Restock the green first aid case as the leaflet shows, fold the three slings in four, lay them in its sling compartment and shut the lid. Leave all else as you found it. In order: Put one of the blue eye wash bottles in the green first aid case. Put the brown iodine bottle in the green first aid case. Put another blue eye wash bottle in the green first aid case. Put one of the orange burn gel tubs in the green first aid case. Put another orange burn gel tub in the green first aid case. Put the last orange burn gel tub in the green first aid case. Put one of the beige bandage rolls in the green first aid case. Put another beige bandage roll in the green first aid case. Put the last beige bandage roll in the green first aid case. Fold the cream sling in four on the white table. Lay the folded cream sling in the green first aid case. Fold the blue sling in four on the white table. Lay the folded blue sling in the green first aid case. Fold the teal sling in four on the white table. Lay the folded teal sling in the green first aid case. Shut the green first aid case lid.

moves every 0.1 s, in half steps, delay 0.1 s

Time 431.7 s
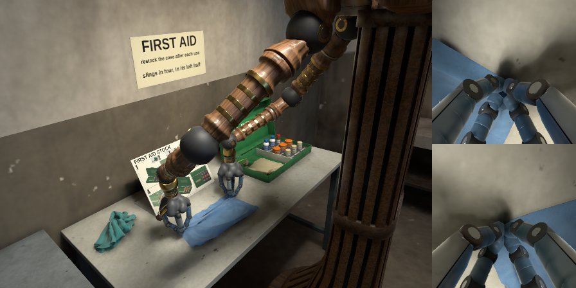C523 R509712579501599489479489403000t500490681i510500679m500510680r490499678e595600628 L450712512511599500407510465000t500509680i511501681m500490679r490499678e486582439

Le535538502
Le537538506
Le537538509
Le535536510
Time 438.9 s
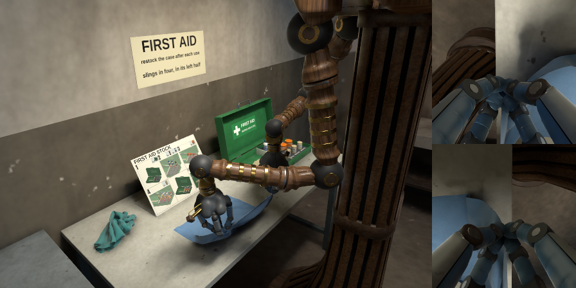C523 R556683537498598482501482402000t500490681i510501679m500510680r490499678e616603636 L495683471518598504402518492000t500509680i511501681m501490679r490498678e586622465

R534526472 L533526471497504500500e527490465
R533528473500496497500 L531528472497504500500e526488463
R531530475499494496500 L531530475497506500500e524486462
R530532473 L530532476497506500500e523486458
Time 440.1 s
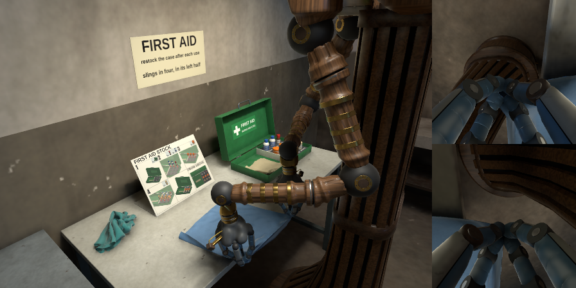C523 R574702522505598480509480402000t500490681i510501679m499510680r490499678e617609626 L513702455519598497402519501000t500509680i511502681m501490679r490498678e600613439

hold
hold
hold
hold
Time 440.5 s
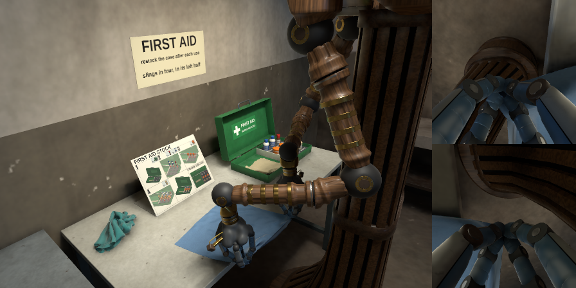C523 R574703521506598481510480402000t500490681i510501679m499510680r490499678e617609625 L513703455519598497402519501000t500509680i511502681m501490679r490498678e600613438

L503498500
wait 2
R503502500t500526482i468499476m501465474r532501477 L503502500t500477484i464498473m499531477r530502478e496498493
R503508500t500511490i486499488m501482485r515501488 L503506500t500495495i482498485m499515488r514502489e492496486
R503510500t500488497i511499497m501510496r489501498 L501510499500500500500t500514498i510498495m499489497r488502498e492496483
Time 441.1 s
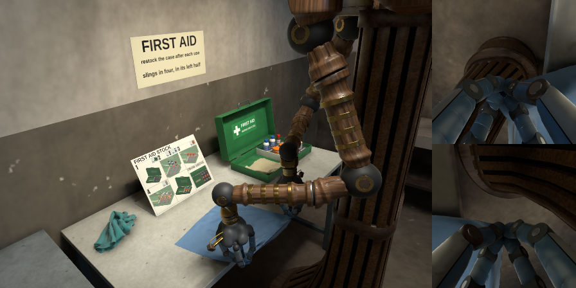C523 R574703521506598481510480402000t500490681i510501679m499510680r490499678e617609625 L513703455519598497402519501000t500509680i511502681m501490679r490498678e600613437

R503512500t500473501i523499502m501526499r474501501 L501512499t500526500i518498497m499478501r473501501e492496483
R503512500t500472500i530499502m501529501r472501502 L501510499t500526500i527497500m500471502r472501502e492496483
R503510500t500482500i522500502 L503510500i523499503r479500503e492494483
R503508500t500495499i510500500m500509501r492501501 L504508501t500506500i512500502m500490501r492500501e492494480
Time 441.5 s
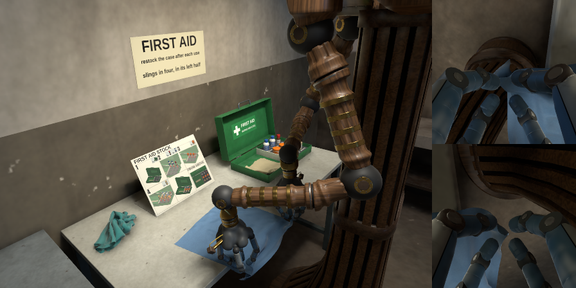C523 R574705521506598481510480402031t500473680i523500678m500523677r476499677e617610624 L513705454519598497402520501030t500527679i521500676m500477677r476500677e598612433

R501506501m500502501 L503504500e493494482
Le496496490
Lt500499500m500501500
R503498500i499500500 Le497496491
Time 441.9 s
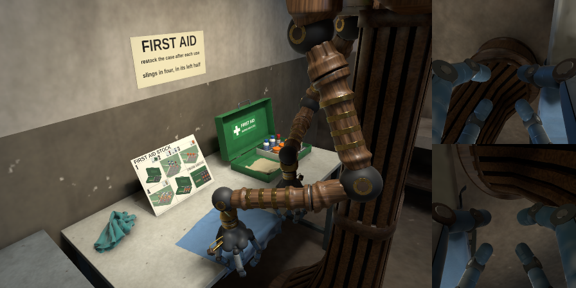C523 R574707521506598481510480402056t500463679i538500679m500538679r462500679e617610624 L513707454519598496402519501057t500538679i538500679m500462679r462500678e596611430

R503496500 L503496500e494494483
R503490500 L503490500e493492479
R503486500 L503484500e493490476
R503478500 L503476500e490486467
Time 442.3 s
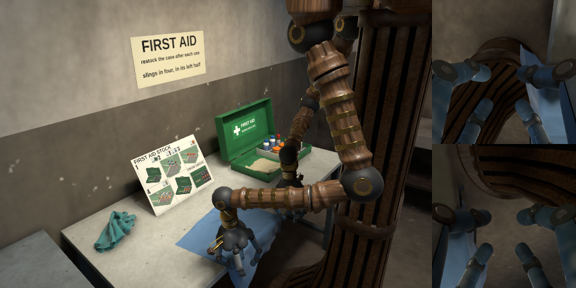C523 R574706521506598481510480402055t500463679i537500679m500538679r462500679e617610624 L513706455519598497402519501055t500537679i538500679m500463679r462500678e595609427

R503468500 L503468500e488482459
R503460500 L503460500e486478455
R501456499 L503456500e482474453
R501456499 L503454500e481474452
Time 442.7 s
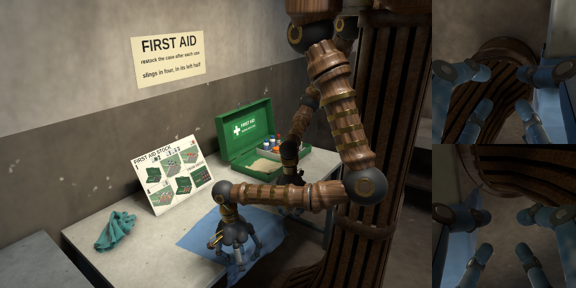C523 R574699521506598481510480402055t500463679i537500679m500538679r462500679e616609626 L513700455519598496402519501055t500537679i538500679m500463679r462500678e593605418

R503458500 L503456500e480476457
R503460500 L503460500e487480470
R503466500 L503466500e487482473
R504482501 L503480503e489490483
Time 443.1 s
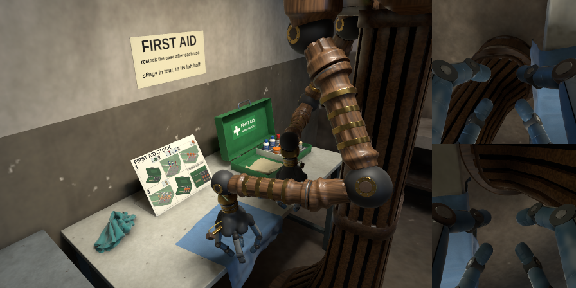C523 R574690521506598481510480402055t500463679i537500679m500538679r462500679e616608627 L513690454519598496402519501055t500537679i538500679m500463679r462500678e590600409

R503494500 Le494496494
L503498500
hold
hold
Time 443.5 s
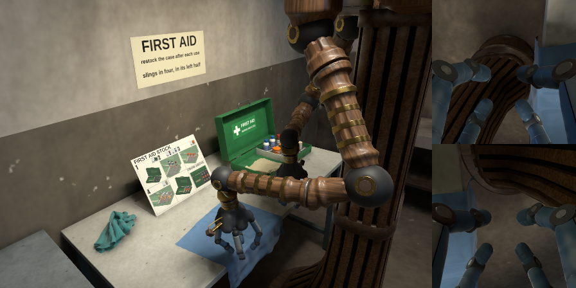C523 R574688521506598481510480402055t500463679i537500679m500538679r462500679e616607628 L513688455519598497402519501055t500537679i538500679m500463679r462500678e588598407

hold
hold
hold
hold
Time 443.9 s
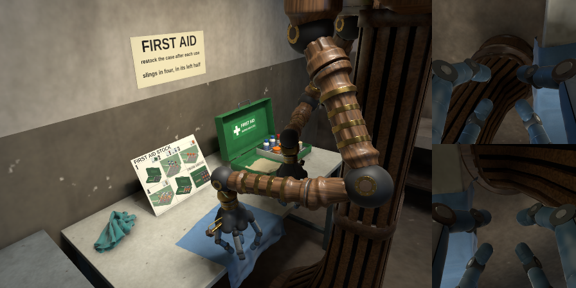C523 R574688521506598481510480402055t500463679i537500679m500538679r462500679e616607628 L513688454519598497402519501055t500537679i538500679m500463679r462500678e588598407

hold
hold
hold
hold
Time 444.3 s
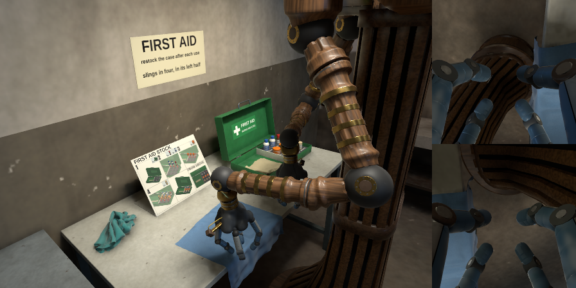C523 R574688521506598481510480402055t500463679i537500679m500538679r462500679e616607628 L513688454519598497402519501055t500537679i538500679m500463679r462500678e588598407

hold
hold
hold
hold
R500500506501500501500 L499500501499498501500
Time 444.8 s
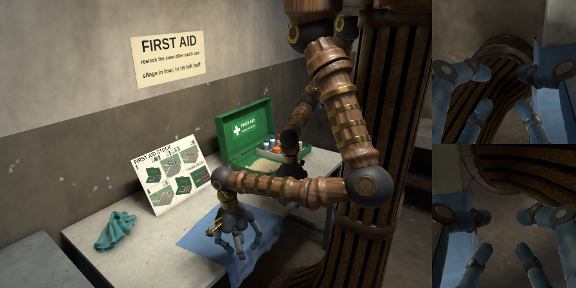C523 R574688521506598481510480402055t500463679i537500679m500538679r462500679e616607628 L513688454519598497402519501055t500537679i538500679m500463679r462500678e588598407

R494502511 L493502504500496503500
R484506521506498500500 L486504508500496506500
R477508531510496501500 L477508511499494510500
R471510537510496501500 L470510515499490513500
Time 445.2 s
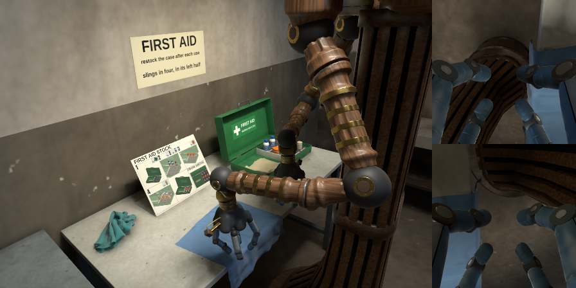C523 R571689525506599484511484402055t500463679i537500679m500538679r462500679e615607628 L510689456516599497401516498055t500537679i538500679m500463679r462500678e588599408

R466512542510496501500e486496503 L467510515499490513500
R466512545513496501500e486498500 L466512517497490514500
R466510545514496503500 L466512517498490516500
R464512544513494501500 L466512517498488516500
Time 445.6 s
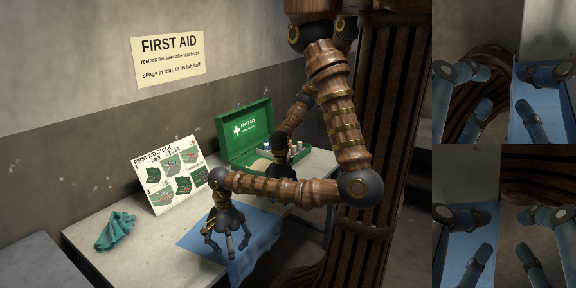C523 R563691534505600493514492401055t500463679i537500679m500538679r462500679e611606629 L502692459507600496401507490055t500537679i538500679m500463679r462500678e587603412

R464512544513494501500 L466514517497488514500
R464514544513496501500 L466518517499492513500
R466518542511496503500 L470524518500494511500
R469526537508498503500 L474532517500496508500
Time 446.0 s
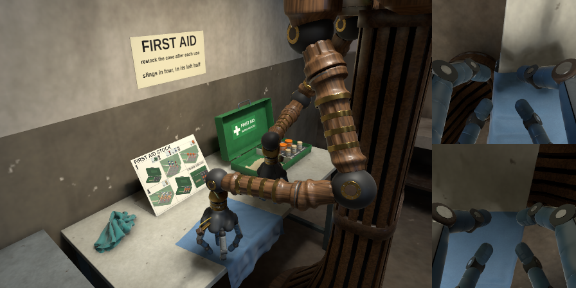C523 R554695544505600502518502402055t500463679i537500679m500538679r462500679e606604629 L493696462498600495402497483055t500537679i538500679m500463679r462500678e585606417

R472536531504500501500 L482538515499498504500
R476544524e497506489 L489542511
R480548517 L491542508
R489548511 L496540504e494510520
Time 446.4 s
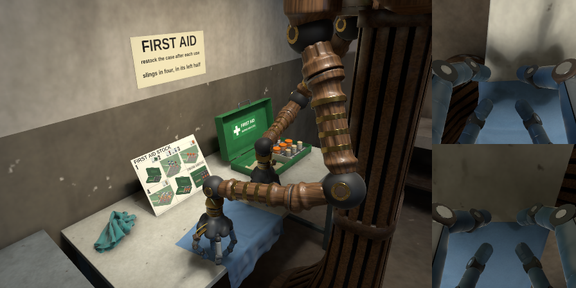C523 R548704551505600505519504402055t500463679i537500679m500538679r462500679e604604628 L488705465496600494402495481055t500537679i538500679m500463679r462500678e581610422

R494542506501500501500 L500534503
R500530503 L503524500
R503518500 L503514500
hold
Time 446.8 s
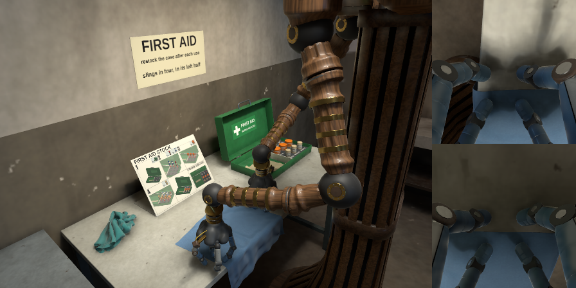C523 R546712552504600506519505402055t500463679i537500679m500538679r462500679e603605625 L488712466496600494402495481055t500537679i538500679m500463679r462500678e580612425

R503500500
hold
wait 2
R503500500 L501500501
R503502500 L501502501
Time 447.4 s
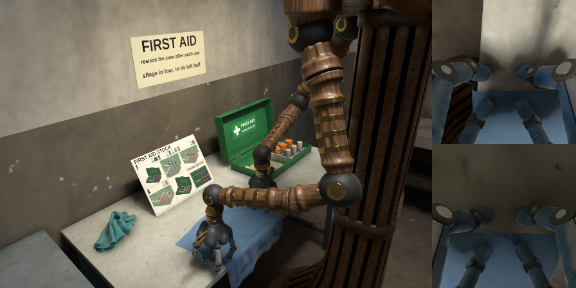C523 R546713552504600506519505402055t500463679i537500679m500538679r462500679e603606624 L488713466496600494402495481055t500537679i538500679m500463679r462500678e580612425

R503504500
R503504500 L503500500
L503500500
R501504501 L503502500
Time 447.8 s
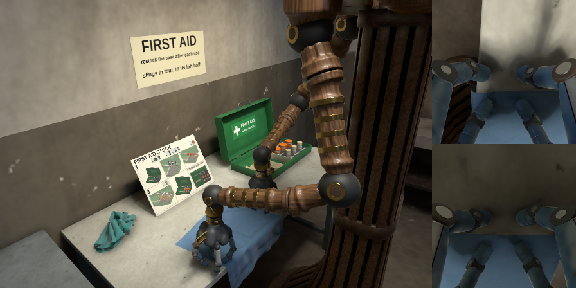C523 R546714552504600506519505402055t500463679i537500679m500537679r462500679e603606624 L488713466496600494402495481055t500537679i538500679m500463679r462500678e580612425

hold
L503500500
R504504501 L503502500
hold
Rr500500501
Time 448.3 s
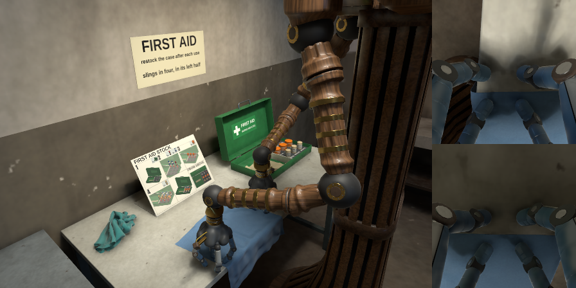C523 R546714552504600505519505402055t500463679i537500679m501537679r463500678e603606624 L488714466496600495402495481054t500537679i538500679m500463679r462500678e580612425

hold
L501502499m500499501r500500501
Rm499501501
Rt500503500i498500500m499498500r502500500 L503502500t500497500i497500500m500502501r502500501
R503504500t500505500i495500500m500496500r505500500 Lt500495500i495500500m500505500r505500500
R501504499t500505500m500496500 L504502501t500495500r505500500
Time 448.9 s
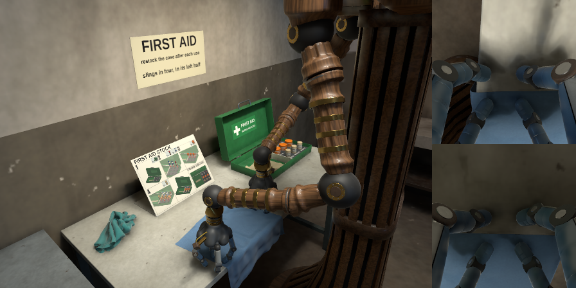C523 R546714552503600505519505402054t500463679i537500679m500536679r464500679e603606624 L488714466496600495402495481053t500537679i537500679m500464679r463500679e579612425

R500504497t500505500i495500500m500496500r504500500 L506502503t500495500i495500500m500505500r505500500
R500504497t500505500i495500500m500496501r504500501 L506502503t500495500i495500500m500504500r504500500
R500504497t500505500i495500500m499497501 L506502503t500495500i495500500m500504500r504500500
Rt500505500i495500500m499497501r503501501 L506502503t500495500i495500500m499504501r504499501
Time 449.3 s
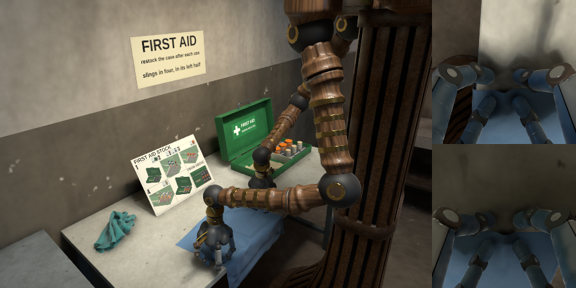C523 R546714551504600506519505402041t500470679i531500679m501531678r470499678e603606623 L488714467496600495402495481040t500530679i531500679m501470678r469501678e580612425

R501504499t500505500i495500500m499496501r504501501 Lt500495500i495500500m499504501r504499501
R500504497t500505500i495500500m499496501r504501501 L504502501t500495500i495500500m499504501r504499501
R500504497t500505500i495500500m499496501r504501501 L504502504t500495500i495500500m499505500r505499500
R500504497t500505500i495500500m499496500r504501500 L504502504t500495500i494500500m499505500r505499500
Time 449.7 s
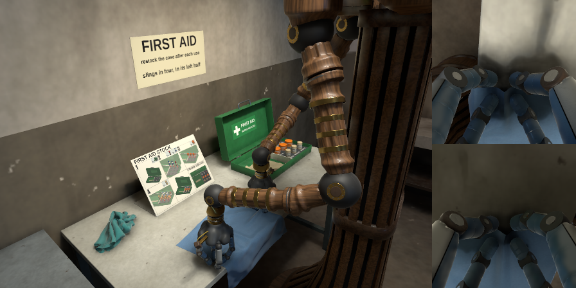C523 R545714550504600506519505402028t500477679i525500679m501524679r477499679e603606623 L489714467496600495402495481027t500523679i525500679m501476679r476501679e580612425

Rt500505500i494500500m499496500r504501500 L506502503t500495500i494500500m499504500r505499500
R500504497t500505500i494500500m499496501r504501501 L506502503t500495500i494500500m499504501r504500501
R500504497t500505500i494500500m499496501r503501501 Lt500495500i494500500m499504501r504500501
R500504497t500505500i494500500m499497501r503501501 L506502503t500495500i494500500m499504501r504500501
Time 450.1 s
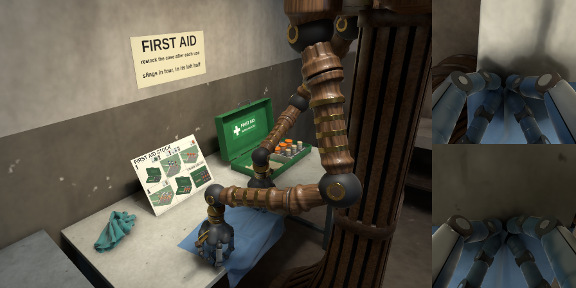C523 R545714549504600506519505402015t500483679i518500679m501518678r483499678e602607622 L489714468496600495402495481015t500517679i519500679m501482679r482501679e580612425

Rt500505500i494500500m499496501r504501501 L506502503t500495500i494500499m500505500r505499500
R500504500t500505500i494500500m499496501r504501501 L504502504t500494500i493500499m500505500r505499500
R500504497t500506499i493500499m499496500r504501500 L504504504t500494499i494500499m499505500r505499500
R500506497t500506499i492500499m498495500r505501500 L506504503t500493499i493500499m499503500r505499500
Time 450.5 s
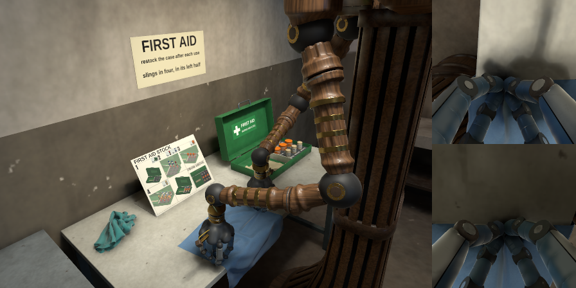C523 R544714549504600506519505402006t500488680i514499681m502514679r487499679e602607621 L490714469496600495402495481005t500512680i513499680m501487679r487501679e580612425

R500506497i490501500m498494500r506501500 L506504503t500492498i491501499m498500499r506499499
R499506496t500508496i489501494m498492496r508501496 L504506504t500491495i488501494m498509495r509498495
Rt500518490i475501484m499478486r522501486 L504506504t500481489i475501484m498524486r522498486
R500506497t500527483i463501471m499466475r534501475 L504506504t500473482i464501473m499536477r534499476
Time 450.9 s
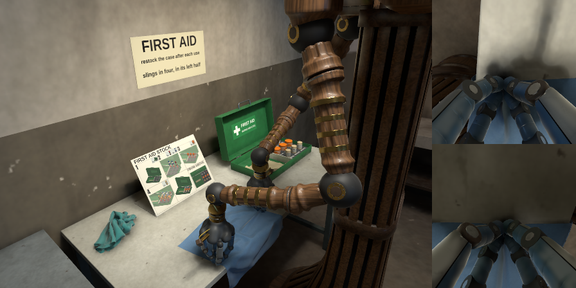C523 R544713548504600506519505402004t500489681i511499683m502512681r488499681e601607620 L490714469496600494402494481004t500511681i512499681m502487679r489501680e580612426

Rt500527482i461500470m498465474r536501474 Lt500472482i462501472m498536475r536499474
Rr535500474 L504502501
Ri462499471 Lm497535474
hold
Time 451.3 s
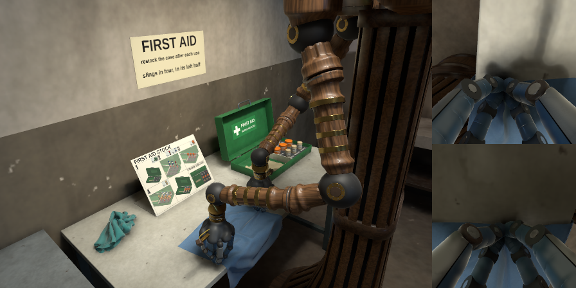C523 R544714548504600506519505402000t500492680i510501681m502511679r489500680e601607620 L490714469496600494402495481001t500510681i512500681m503489679r489501679e580612426

Lt500473481
hold
hold
hold
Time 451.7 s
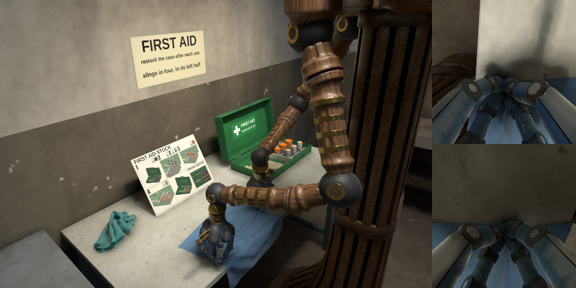C523 R544714548504600506519505402000t500492680i510501681m502511679r489500680e601607620 L490714470496600494402495481001t500510681i512500681m503489679r490501679e580612425

R503496503 L503496500
R503488503 L503488500
R501476501499500501500 L501476501503500500500
R500464503 L500462500
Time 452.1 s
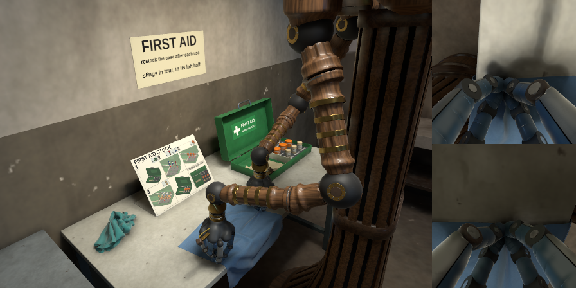C523 R544712548504600506519505402000t500492680i510501681m502511679r489500680e601607621 L490712470496600495402495481001t500510680i512500681m503489679r490501679e580612425

R501456504499500501500 L500452500501500499500
R500450503497498503500 L500448500
R501448504 L500448503503500497500
R503448506497500500500 L499448504
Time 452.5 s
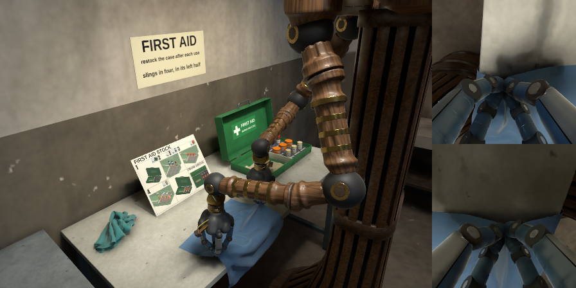C523 R543703548502600504519504402000t500492680i510501681m502511679r489500680e602604626 L490703470496600496402495481001t500510680i512500681m503489679r490501679e581610423

R504448507497502500500 L499446507503500497500
R506448509496504501500 L500446511504502496500
R511450511497504503500 L500448514503504497500
R514452511497502503500 L501450518503504497500
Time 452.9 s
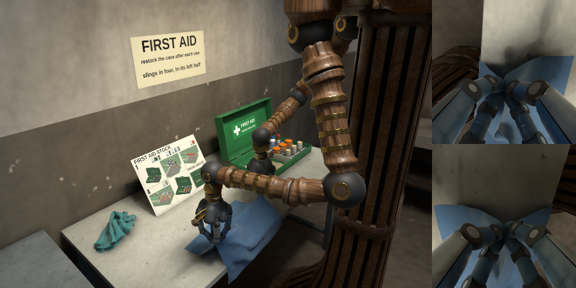C523 R544690550501600501517501402000t500492680i510501681m502511679r489500680e603601631 L489690472499600499402498482001t500510680i512500681m503489679r490501679e581610422

R514452514496504501500 L501450518504504496500e493508513
R515452513496504501500 L501450518504504496500
R518452516497504503500 L503452523503504497500
R521454519497506503500 L504454524503506497500
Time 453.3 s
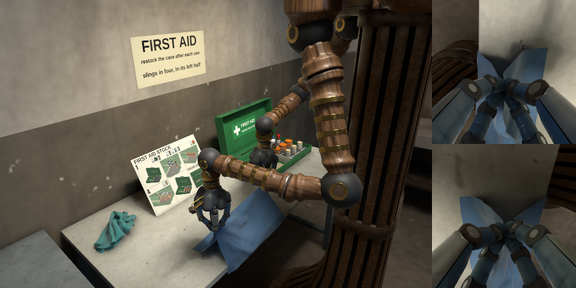C523 R546679553498600498515499401000t500492680i510501681m502511679r489500680e607598638 L489679476501600502401501485001t500510680i511500681m503489679r490501679e580611423

R522456520497506500500e528490526 L507456530503506497500
R524460524497504500500 L511460534503506497500
R527462527499504501500 L512462535
R530464527499506501500 L514464537501504499500
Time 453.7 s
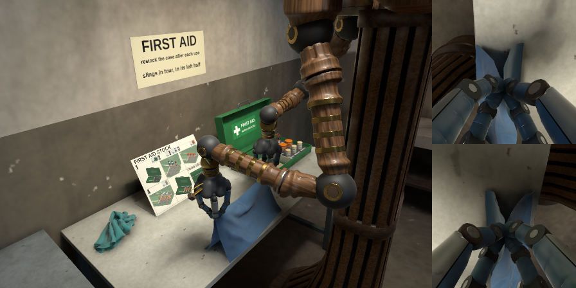C523 R551669558497600496511497401000t500492680i510501681m502511679r489500680e613595644 L490669483503600504401503490001t500510680i511500681m503489679r490501679e577612425

R528464528499506501500 L514464540501506499500
R527466527499506499500 L512464538501506499500
R527468524499504499500 L511468534501506499500
R522472520499504501500 L510474527
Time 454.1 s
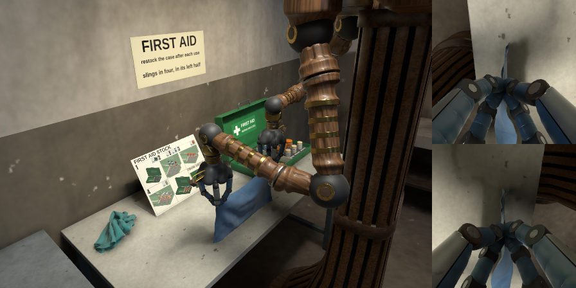C523 R557662564496600495506495400000t500492680i510501681m502511679r489500680e620590651 L493662492503600505400504494001t500510680i511500681m503489679r490501679e574614429

R515480516 L508480520501502499500
R510490507 L507488513
R506496503
R503498500
